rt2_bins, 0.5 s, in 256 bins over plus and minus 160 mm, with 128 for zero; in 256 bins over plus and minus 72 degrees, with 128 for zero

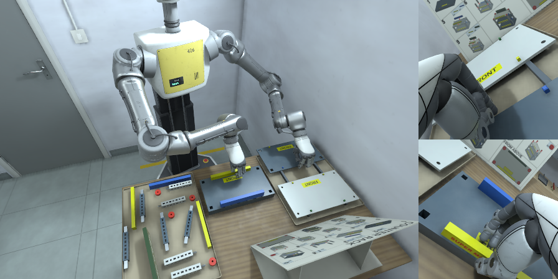R 528 46 61, -5 1 -100, 98 -21 -5, 25, tips 15 30 135, 25 71 135, 6 71 136, -11 46 62. L 652 330 32, 20 -5 -98, -95 24 -21, 0, tips 22 -47 87, 19 -50 134, 7 -47 80, -11 -44 71. Base. Camera 1001 -354 871, -62 34 -71, 50 87 -2

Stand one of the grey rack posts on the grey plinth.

0 151 65 150 128 128 128 187 128 128 128 128 128 128 129 129 128 128 127 131 128 128 128 128 128 128 255 128 128 128 128 128 128 128 128 128 128 128 128 128 128 128
